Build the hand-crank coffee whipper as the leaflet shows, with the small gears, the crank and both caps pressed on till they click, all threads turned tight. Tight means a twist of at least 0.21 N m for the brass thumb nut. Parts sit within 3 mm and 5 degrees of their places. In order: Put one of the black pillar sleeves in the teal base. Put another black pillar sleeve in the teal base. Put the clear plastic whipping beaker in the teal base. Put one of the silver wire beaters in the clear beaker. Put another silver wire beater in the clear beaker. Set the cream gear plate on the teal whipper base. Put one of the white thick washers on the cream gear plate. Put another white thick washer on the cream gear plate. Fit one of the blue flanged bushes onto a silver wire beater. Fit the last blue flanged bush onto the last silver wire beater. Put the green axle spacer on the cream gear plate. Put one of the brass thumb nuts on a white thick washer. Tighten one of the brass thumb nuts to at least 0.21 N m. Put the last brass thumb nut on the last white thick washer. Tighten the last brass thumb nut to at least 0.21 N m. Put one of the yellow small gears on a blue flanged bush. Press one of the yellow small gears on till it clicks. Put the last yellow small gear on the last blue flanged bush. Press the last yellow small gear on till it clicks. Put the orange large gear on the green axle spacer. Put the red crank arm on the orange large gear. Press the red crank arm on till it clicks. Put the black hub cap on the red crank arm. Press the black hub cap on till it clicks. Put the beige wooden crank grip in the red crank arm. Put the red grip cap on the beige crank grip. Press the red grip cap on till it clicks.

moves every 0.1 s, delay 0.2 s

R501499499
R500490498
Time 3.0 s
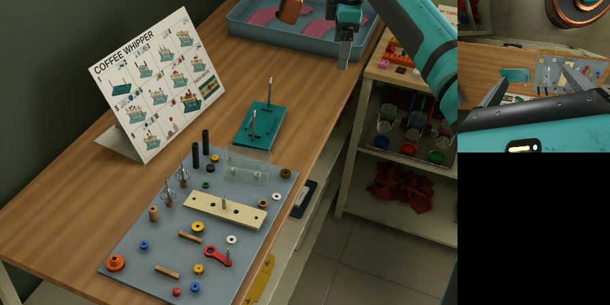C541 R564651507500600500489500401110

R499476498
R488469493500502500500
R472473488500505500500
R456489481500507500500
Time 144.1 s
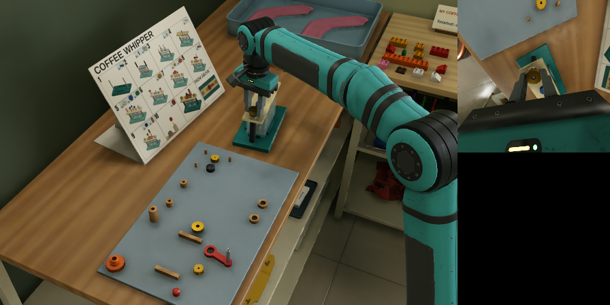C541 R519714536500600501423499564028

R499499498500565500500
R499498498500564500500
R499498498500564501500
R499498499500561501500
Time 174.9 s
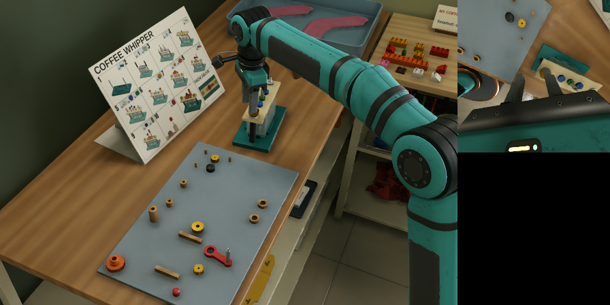C541 R514704527500600500465500594039

R480509452500478500500
R481509452500477500500
R481509453500477501500
R481509453500478501500
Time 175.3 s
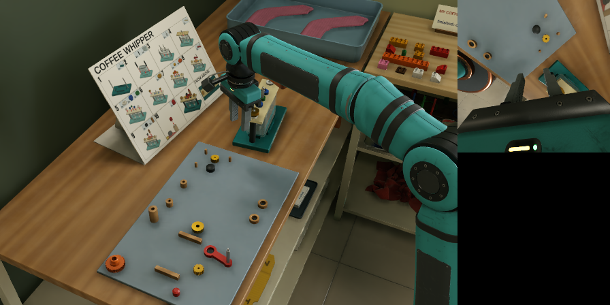C541 R507707511501600500442500581039

R480509453499478501500
R480509452500478500500
R480510453500478500500
R481509453500478500500
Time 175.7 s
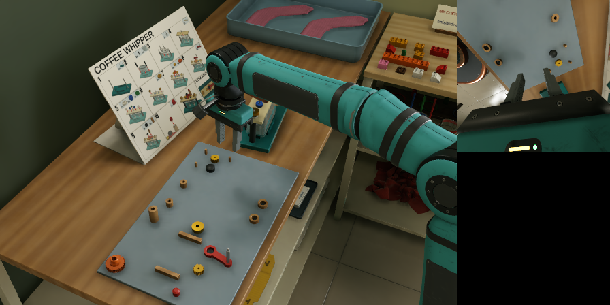C541 R500711495500600500422500562039

R481509453499478501500
R481509453499477501500
R480510453500477501500
R482509455500478500500
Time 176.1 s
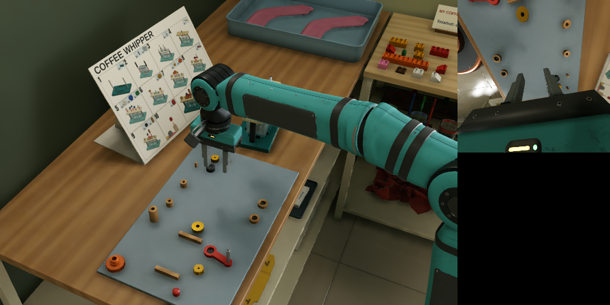C541 R493715479500600500408500538039

R483510458500479500500
R486512465500481500500
R488516471500483500500
R491523478499489501500
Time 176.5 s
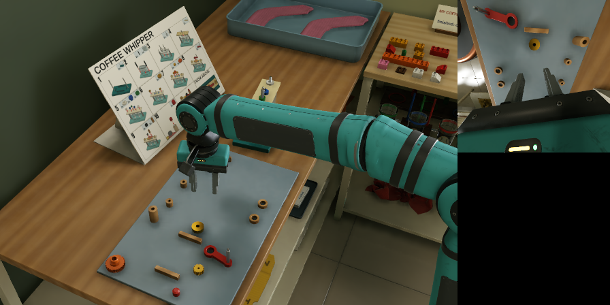C541 R486719464500600500401500512039

R493530482
R496530488
R499525493500500500500
R501514498
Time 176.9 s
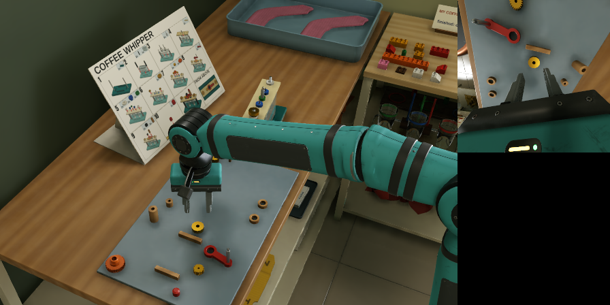C541 R482728456500600500400500499039

R501506499
hold
hold
R501508499500500500503
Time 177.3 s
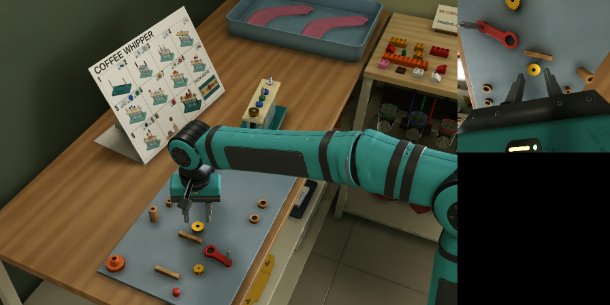C541 R482733455500600500400500499039

R501518499
R501524499
R501520499
R501512499
hold
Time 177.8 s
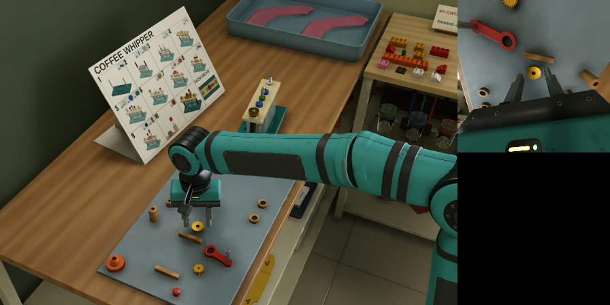C541 R482738455500600500400500499042

hold
hold
R501498499500500500460
R501498499500500500460
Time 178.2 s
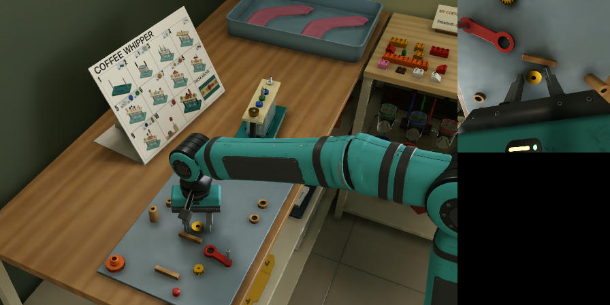C541 R482742455500600500400500499042

R500498499500500500468
hold
hold
hold
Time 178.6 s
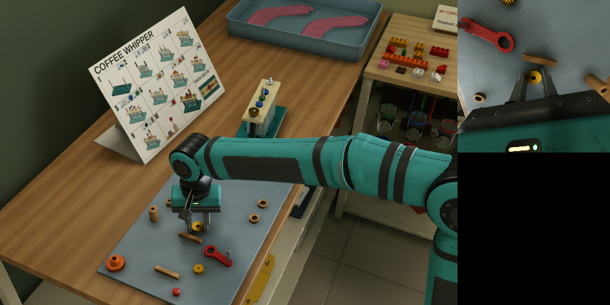C541 R482741455500600499400500499029

R502483501
R503468503
R506456510
R508456517501499501500
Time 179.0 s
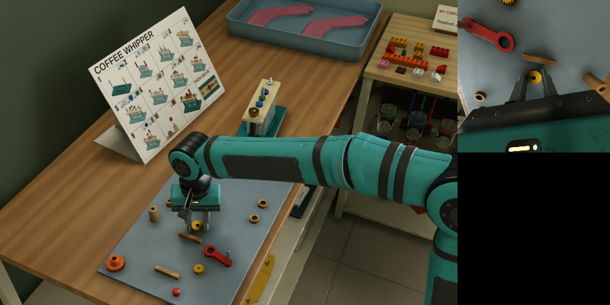C541 R482739455500600499400500499029

R509465523500492500500
R510476524500484500500
R513484530500478500500
R516486537501477500500
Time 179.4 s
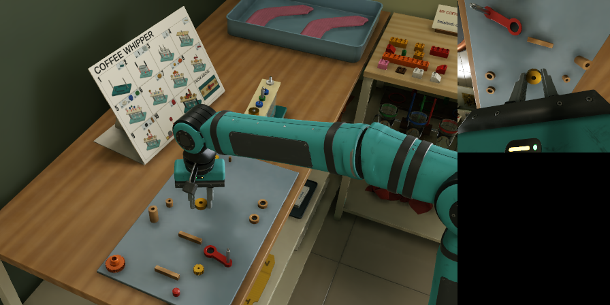C541 R485725461500600500400500494029

R520485544501477500500
R520486547501477500500
R520486547500476500500
R521486547500476500500
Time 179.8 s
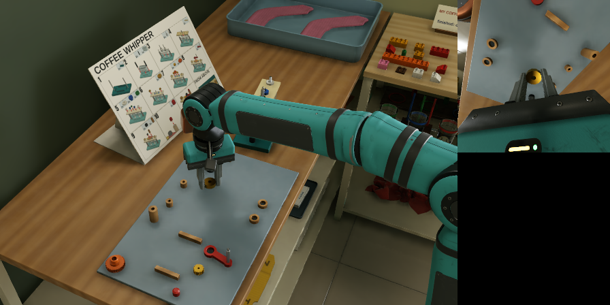C541 R490721475500600500406500467029

R521486548500476500500
R521485548501477500500
R521485548501477500500
R520486547501477500500
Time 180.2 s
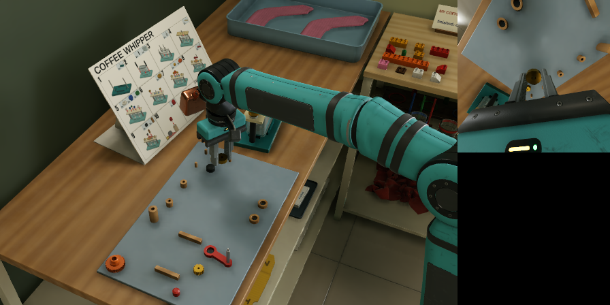C541 R497716492500600499419499441029

R520486547500476500500
R520486547500476500500
R521486548500477500500
R521485548501477500500
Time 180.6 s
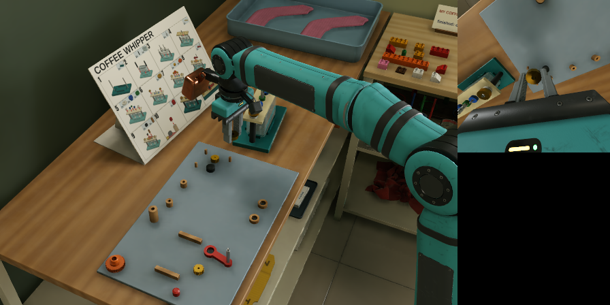C541 R504712509500600499439499420029

R521486547501477500500
R520485547501476500500
R521486547500476500500
R520485548500477500500
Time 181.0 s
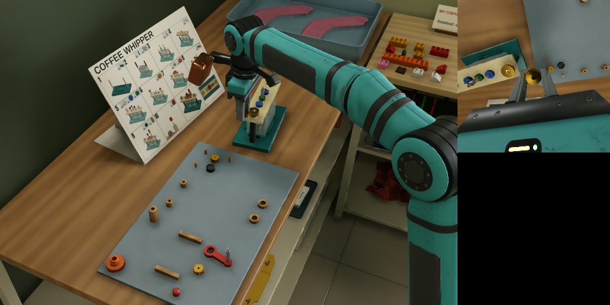C541 R512707526500600500464500407029

R521486548500477500500
R521486548501477499500
R521486547501476499500
R520486547500476500500
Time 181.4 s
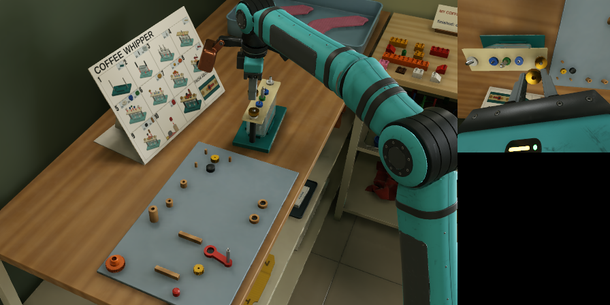C541 R519703543500600499493499400029

R520486546500477500500
R520486545500477500500
R518490539501477500500
R514494532500478500500
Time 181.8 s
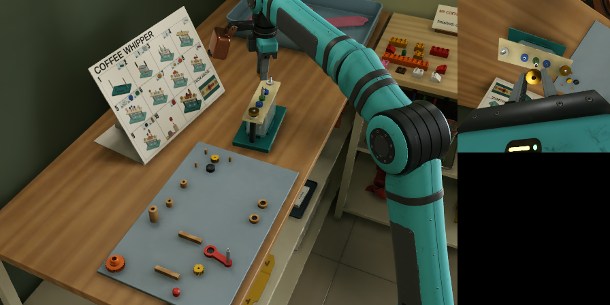C541 R526698560500600499522499402029

R512501526500483500500
R510508523500489500500
R509517518
R507524513501498500500
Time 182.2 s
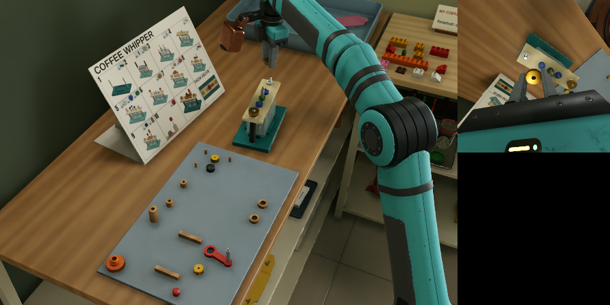C541 R531697572500600499545500411029

R505525507
R502522503
R501513500
R501506499500500500500
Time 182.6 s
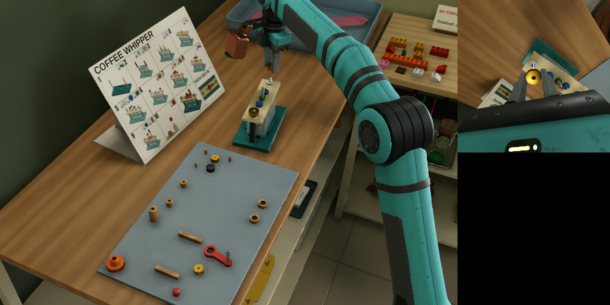C541 R533705576500600500548500412029

hold
hold
hold
R500502499
R500505499
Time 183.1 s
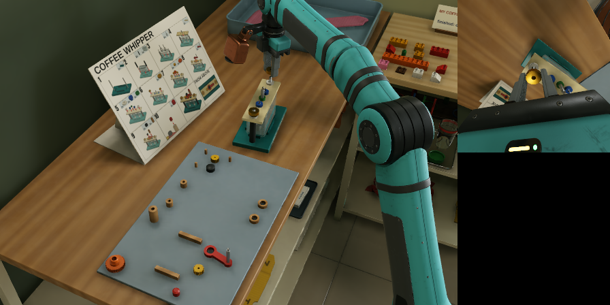C541 R533708576500600500548500412029

R500509499
R501510499
R501510498
R501510499
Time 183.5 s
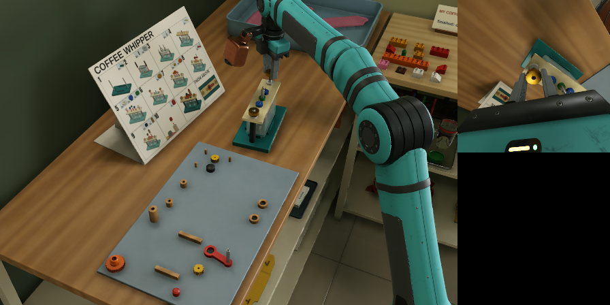C541 R533711577500600500548500412029

R501506499
hold
hold
R500499499500508500500
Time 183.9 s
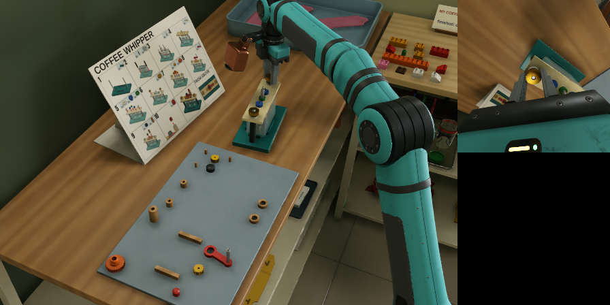C541 R533714576500600500548500412029

R500499499500518500500
R500499499500535500500
R500499499500550500500
R501499499500561500500
